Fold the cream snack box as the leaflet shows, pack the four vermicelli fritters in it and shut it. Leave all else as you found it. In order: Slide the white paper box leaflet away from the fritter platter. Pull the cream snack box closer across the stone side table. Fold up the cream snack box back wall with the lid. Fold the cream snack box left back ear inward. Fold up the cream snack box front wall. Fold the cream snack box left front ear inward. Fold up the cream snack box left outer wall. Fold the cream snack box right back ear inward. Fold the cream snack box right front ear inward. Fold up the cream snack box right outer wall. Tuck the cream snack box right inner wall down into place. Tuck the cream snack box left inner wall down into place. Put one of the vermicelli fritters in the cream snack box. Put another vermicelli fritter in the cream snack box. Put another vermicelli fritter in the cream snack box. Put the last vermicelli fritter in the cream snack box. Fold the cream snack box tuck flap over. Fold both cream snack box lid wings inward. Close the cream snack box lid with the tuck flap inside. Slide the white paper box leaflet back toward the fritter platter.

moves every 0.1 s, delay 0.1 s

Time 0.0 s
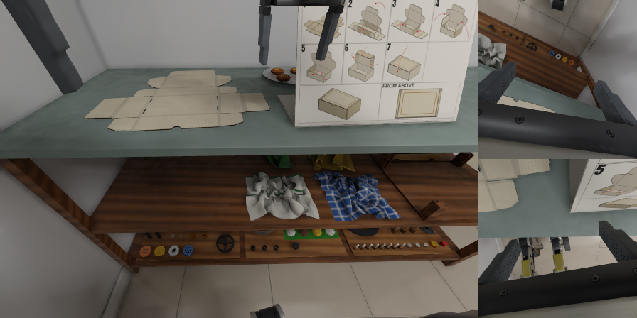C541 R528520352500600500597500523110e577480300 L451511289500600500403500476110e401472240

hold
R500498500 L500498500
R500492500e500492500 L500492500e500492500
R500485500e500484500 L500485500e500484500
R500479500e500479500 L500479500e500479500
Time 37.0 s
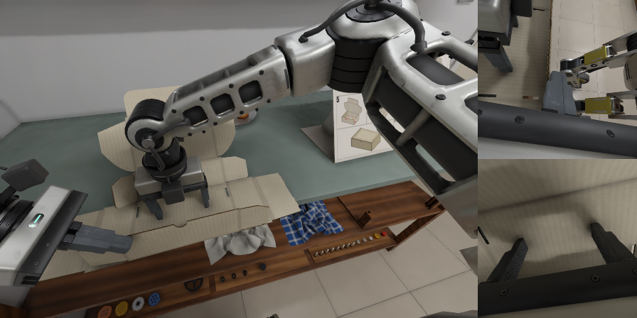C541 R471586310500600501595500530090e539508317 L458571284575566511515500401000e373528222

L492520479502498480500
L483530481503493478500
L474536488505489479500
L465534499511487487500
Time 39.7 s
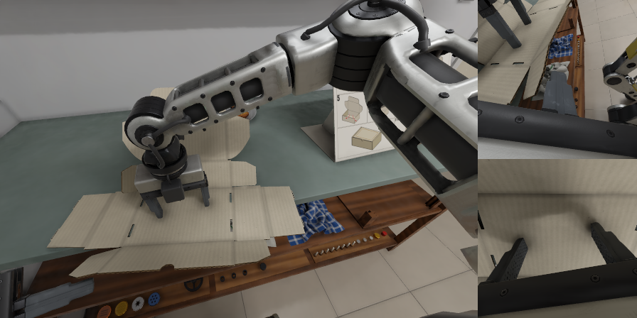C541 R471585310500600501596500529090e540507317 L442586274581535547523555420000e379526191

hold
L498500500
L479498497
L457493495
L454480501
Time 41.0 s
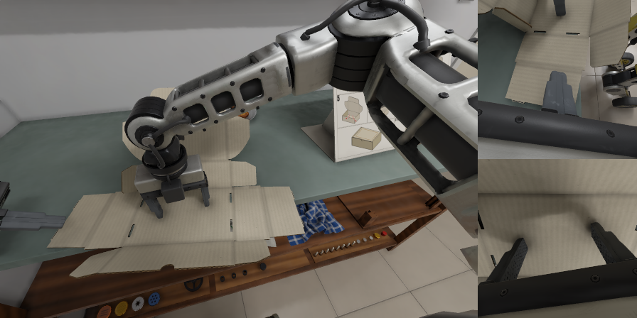C541 R471586310500600501596500529090e539507317 L420576299568568527509528405000e373530214

R501506497 L501508549481499516500
R501504497 L500510542488499509500
R501503497 L499514529495500504500
L499517517
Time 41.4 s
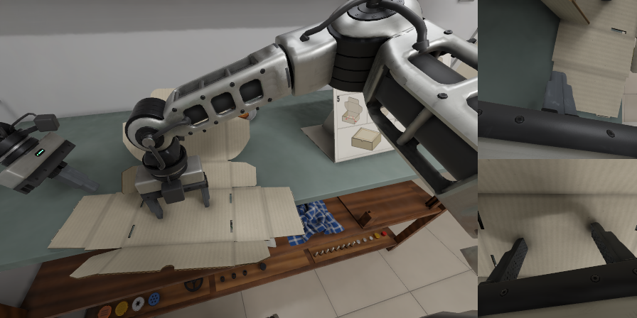C541 R471585310500600501596500529090e539507317 L420579321551586504506501400000e378530248

L500515506
L500510498
L501505492
L501502488
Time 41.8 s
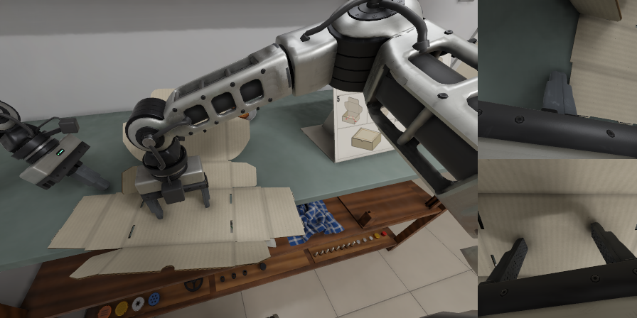C541 R472586310500600501596500529090e540507317 L420585325550587503506501400000e380532252

L502501485
L502501483
R500503500499500500500 L502501483499500500500
R500504500 L501500485
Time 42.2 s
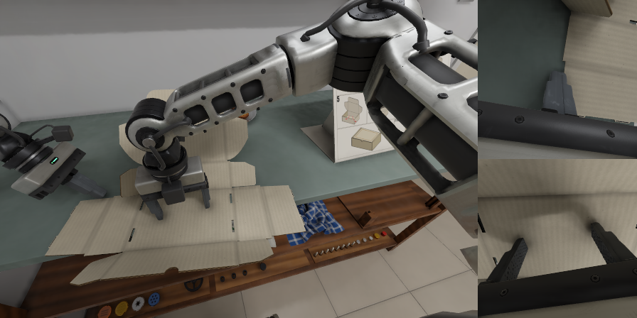C541 R472586310500600500596500529090e540507317 L421585319549587504506501400000e378532247

R500506501 L499499490
R500508500 L495494495
R500509501 L492483501
L492477505
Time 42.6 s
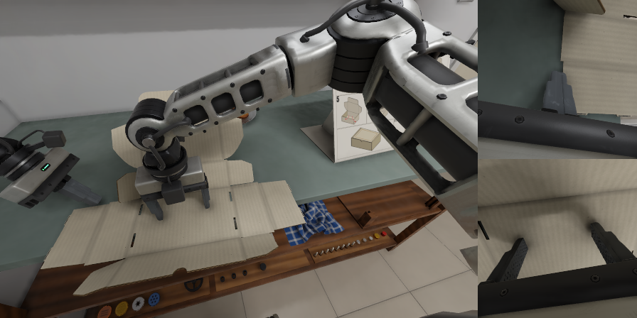C541 R472586310500600500596500529090e539508318 L420584314549587503506500400000e376531243

L495486504
hold
hold
hold
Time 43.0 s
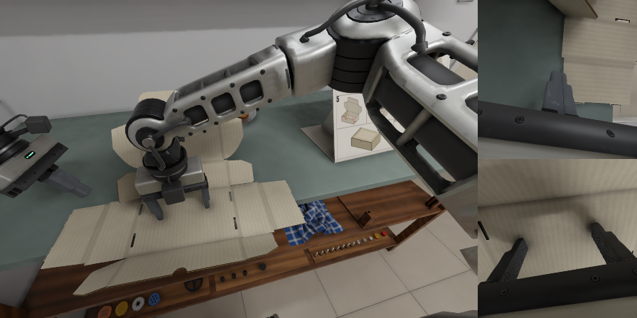C541 R472586310500600500596500529090e539508318 L418578315549587503506500400000e376529243

hold
hold
L500501502
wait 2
L502498474498493490500
L505495448497487480500
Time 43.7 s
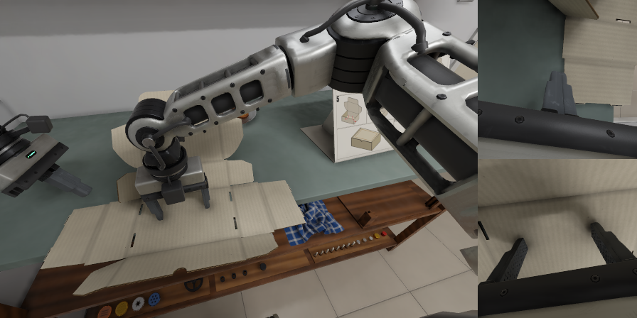C541 R472586310500600500596500529090e539508318 L418578316549587503506500400000e376529244

L506495441501486479500
L510498447506489481500
L514502453513494485500
L516507460519499489500
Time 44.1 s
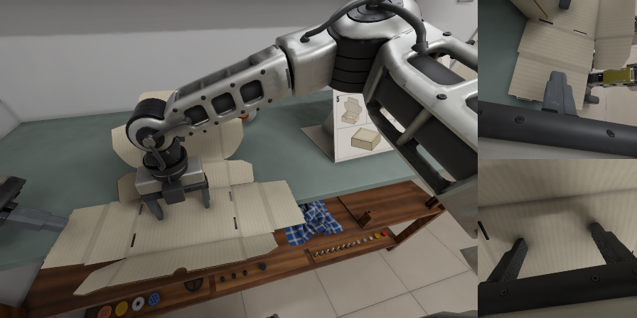C541 R472586310500600500596500529090e539508318 L422576293570569516523499403000e373529213

Re498504501 L516513468525504492500e513494455
L514518475528507494500e510501469
L514520479529508495500
L513522483525508496500
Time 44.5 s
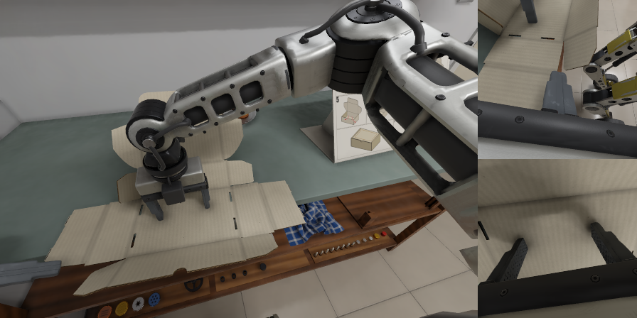C541 R472586310500600500596500529090e539508318 L428581278579550535522530407000e379527193

L515520490520507498500
L522515501511505499500
L525508510503502500500
L517500512499500501500
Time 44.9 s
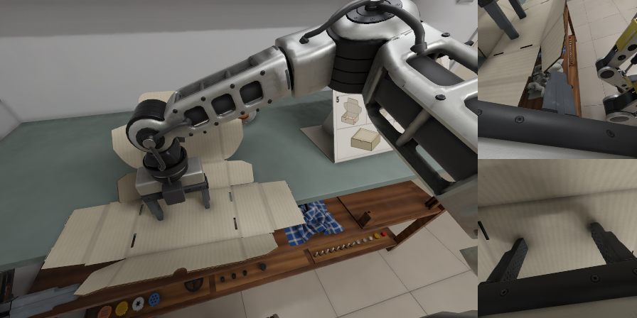C541 R472586310500600500596500529090e539508318 L436589274585535540516555418000e378529194

L505492511497499501500
L496483513495499502500
L493477516491498503500
L499476517483497503500
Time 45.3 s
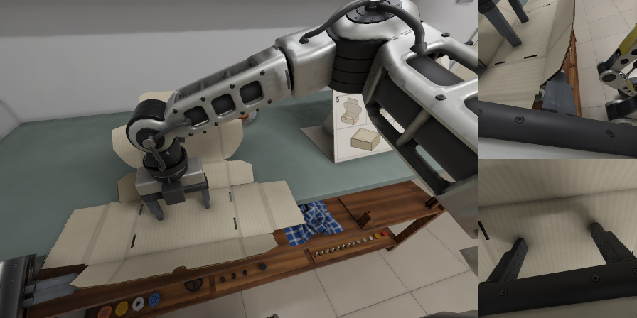C541 R472586310500600500596500529090e539508318 L440586279584538539515552416000e377529198

L506478517477496504500
L514482514474496506500
L520485510473496507500
L524490506472497508500
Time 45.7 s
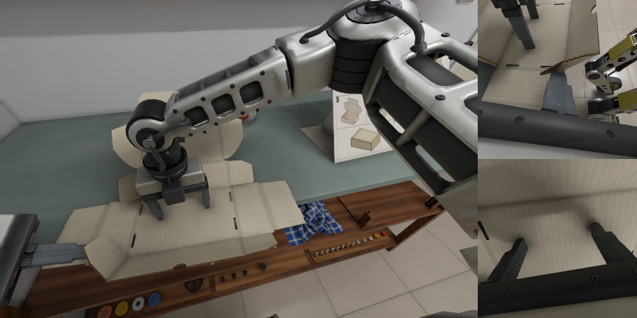C541 R472586310500600500596500529090e539508318 L442577285579555528516525405000e375528205

L527495502472498508500
L526501499479499505500
L524506497489499502500
L516506497496500500500
